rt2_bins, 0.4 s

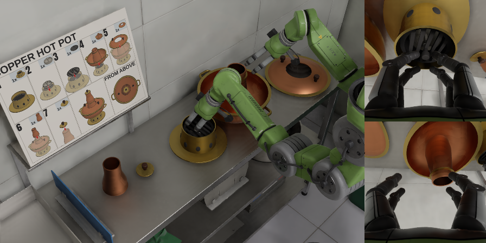R 576 -225 233, 54 -2 -84, 5 100 1, 96, tips 18 -56 147, 18 56 147, -18 56 146, -18 -56 146. L 647 53 96, 42 5 -90, -14 99 -1, 23, tips 19 20 146, 18 -19 146, -18 -18 146, -18 18 146. Base. Camera -30 956 1234, 45 -55 -71, -78 -63 0

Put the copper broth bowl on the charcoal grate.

0 137 153 128 128 127 128 62 128 128 128 128 128 128 128 128 128 128 128 128 120 133 148 128 128 128 191 128 133 128 128 123 128 128 122 128 128 133 128 128 128 128
